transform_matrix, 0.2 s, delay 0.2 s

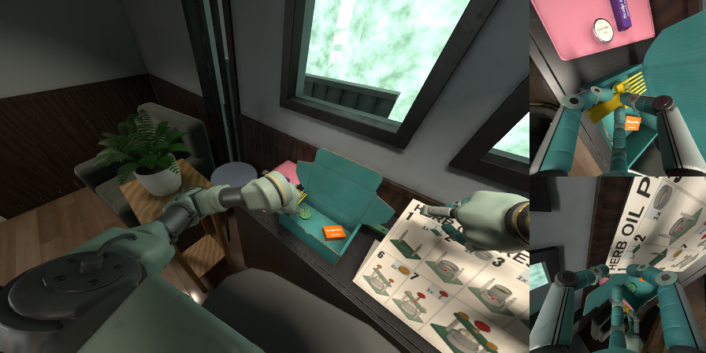R 468 -198 291, 64 9 -77, -73 40 -55, 30, tips 0 -23 147, 20 11 146, -20 11 146. L 488 139 133, 62 -3 -78, 78 -4 62, 17, tips 0 12 143, 17 -6 145, -17 -6 145. Base. Head 27 42. Camera 99 38 607, 65 34 -68, 46 -89 0
right matrix: -0.257 -0.728 0.635 0.468 -0.911 0.402 0.092 -0.198 -0.323 -0.555 -0.767 0.291; gripper: 0.030; thumb: 0.000 -0.023 0.147; index: 0.020 0.011 0.146; middle: -0.020 0.011 0.146
left matrix: 0.052 0.782 0.621 0.488 0.999 -0.041 -0.033 0.139 0.000 0.622 -0.783 0.133; gripper: 0.017; thumb: 0.000 0.012 0.143; index: 0.017 -0.006 0.145; middle: -0.017 -0.006 0.145
base: 0.000 0.000 0.000
head: 0.478 0.739

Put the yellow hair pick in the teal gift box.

right matrix: -0.257 -0.729 0.635 0.468 -0.911 0.402 0.092 -0.198 -0.322 -0.555 -0.767 0.291; thumb: 0.000 -0.023 0.146; index: 0.020 0.012 0.146
left matrix: 0.231 0.766 0.600 0.437 0.973 -0.184 -0.140 0.039 0.003 0.616 -0.788 0.169; gripper: 0.002; index: 0.008 -0.004 0.142; middle: -0.008 -0.005 0.142
